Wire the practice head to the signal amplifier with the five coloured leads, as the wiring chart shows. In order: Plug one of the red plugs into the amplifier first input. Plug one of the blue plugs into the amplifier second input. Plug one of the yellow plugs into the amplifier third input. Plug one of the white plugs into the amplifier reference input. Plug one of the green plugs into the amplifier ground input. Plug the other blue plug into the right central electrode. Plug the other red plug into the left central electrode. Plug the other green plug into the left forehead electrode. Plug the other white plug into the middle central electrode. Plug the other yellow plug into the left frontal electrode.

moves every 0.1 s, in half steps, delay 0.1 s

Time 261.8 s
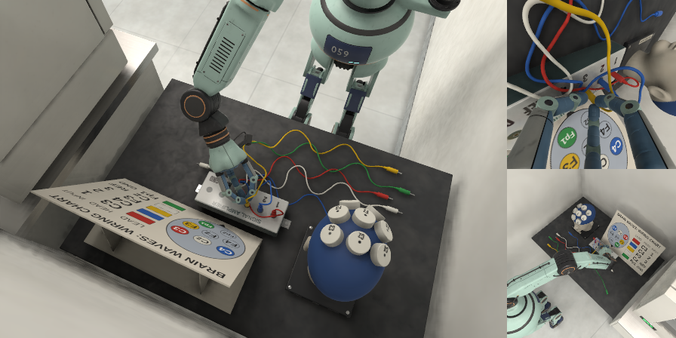C565 R491689325536567435532426441011t500485645i508510646m492510646e518589406

R504518500
R503514497
R503516497
R503518499
hold
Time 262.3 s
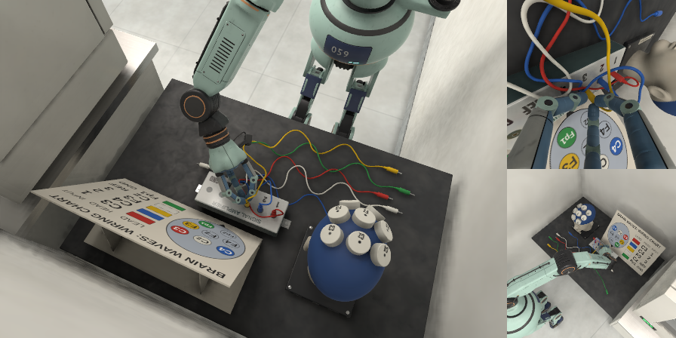C565 R491688324536567435532426441011t500485645i508509645m492509645e518589406

hold
R503510499t500498502i508500501m492500501
R501502498t500497502i509500501m491500501
R501496496509500504500t500497502i511500502m489500502
R505488493512500507500t500496502i509500501m495501501
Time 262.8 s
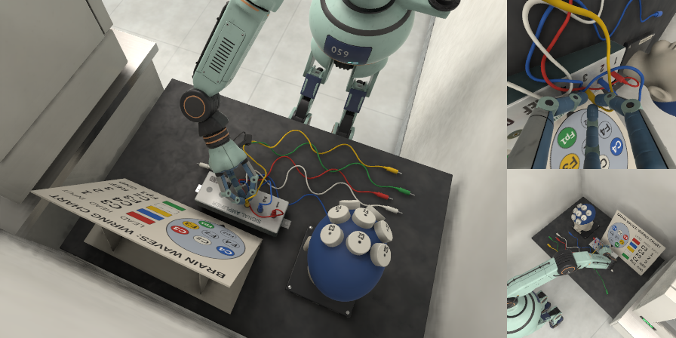C565 R491688325536568436532426440013t500485646i511509646m488508646e518589406

R507486492514500508500i506500501m500501500
R508488490514500508500t500499500i503500501
Rt500501499i501500501m502500500
R503498497504500501500i500500501
